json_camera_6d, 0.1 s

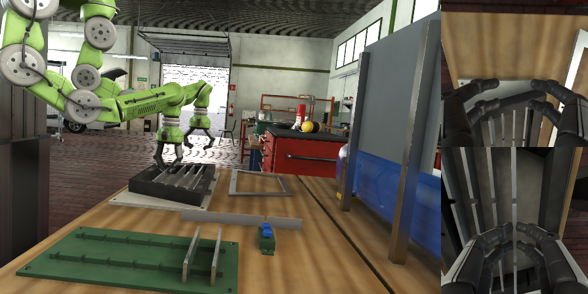R -185 75 1130, -9 99 12, -99 -9 4, 0, tips 18 -8 146, 18 9 146, -18 8 146, -18 -8 146. L -98 10 1400, -8 99 13, 99 9 -6, 46, tips 18 31 131, 18 -31 131, -18 -31 131, -18 31 131. Base. Camera 288, 8 -99 -12
{"right": {"position": [-0.185, 0.075, 1.130], "rotation": [-0.054, 0.120, -0.991, -0.995, -0.094, 0.043], "gripper": 0.000, "thumb": [0.018, -0.008, 0.146], "index": [0.018, 0.009, 0.146], "middle": [-0.018, 0.008, 0.146], "ring": [-0.018, -0.008, 0.146]}, "left": {"position": [-0.098, 0.010, 1.400], "rotation": [0.069, -0.120, 0.990, 0.995, 0.085, -0.059], "gripper": 0.046, "thumb": [0.018, 0.031, 0.131], "index": [0.018, -0.031, 0.131], "middle": [-0.018, -0.031, 0.131], "ring": [-0.018, 0.031, 0.131]}, "base": [0.000, 0.000, 0.000]}

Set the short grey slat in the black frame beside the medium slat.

{"right": {"position": [-0.186, 0.084, 1.131], "rotation": [-0.055, 0.122, -0.991, -0.994, -0.097, 0.043], "gripper": 0.000, "thumb": [0.018, 0.006, 0.140], "index": [0.018, -0.010, 0.137], "middle": [-0.018, -0.012, 0.136], "ring": [-0.018, 0.010, 0.138]}, "left": {"position": [-0.098, 0.010, 1.400], "rotation": [0.069, -0.121, 0.990, 0.995, 0.085, -0.059], "gripper": 0.046, "thumb": [0.018, 0.031, 0.131], "index": [0.018, -0.031, 0.131], "middle": [-0.018, -0.031, 0.131], "ring": [-0.018, 0.031, 0.131]}, "base": [0.000, 0.000, 0.000]}
